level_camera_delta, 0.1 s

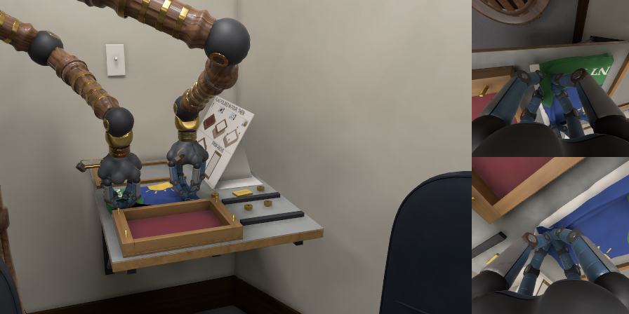R -149 554 1445, 0 100 0, -58 0 82, 0, tips 0 -4 178, 12 0 179, 5 11 176, -11 2 180. L -347 554 1351, -9 96 25, -90 -19 39, 4, tips 0 12 175, 10 -1 174, 1 -12 174, -10 1 173. Base. Camera 587, 0 29 96, 100 -1 0

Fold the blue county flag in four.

R500500501500500500500t500491498i500500494m496502497r500498494 L499500499500500500496t500507501i505501500m499496500r494499501 B500500500
